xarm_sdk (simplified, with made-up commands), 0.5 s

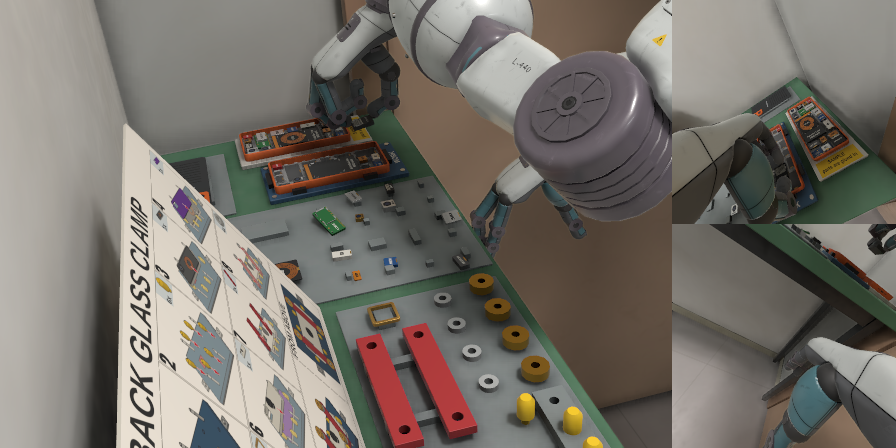R 351 -147 677, -9 -2 -100, 99 3 -9, 119, tips 21 -14 152, 30 130 154, 6 130 154. L 598 -139 910, -13 -3 -99, -96 -24 13, 12, tips 24 -35 133, 26 -80 135, 9 -55 83. Base. Camera 585 902 1407, 6 -84 -54, -99 1 -11
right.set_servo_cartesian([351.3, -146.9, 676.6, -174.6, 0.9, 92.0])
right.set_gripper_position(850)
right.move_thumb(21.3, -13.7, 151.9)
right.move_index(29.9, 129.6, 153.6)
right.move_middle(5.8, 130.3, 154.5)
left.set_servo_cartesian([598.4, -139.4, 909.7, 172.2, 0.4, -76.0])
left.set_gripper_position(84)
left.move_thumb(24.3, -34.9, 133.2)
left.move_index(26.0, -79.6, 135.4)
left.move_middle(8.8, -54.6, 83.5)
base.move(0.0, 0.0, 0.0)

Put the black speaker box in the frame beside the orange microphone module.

right.move_thumb(21.2, -13.5, 151.9)
right.move_index(30.0, 129.5, 153.6)
right.move_middle(5.7, 130.2, 154.5)
left.set_servo_cartesian([598.5, -139.4, 886.2, 172.3, -0.2, -75.5])
left.set_gripper_position(0)
left.move_thumb(24.3, -37.4, 132.1)
left.move_index(27.0, -76.6, 134.1)
left.move_middle(8.8, -54.6, 83.4)
base.move(-0.1, 0.0, 0.0)
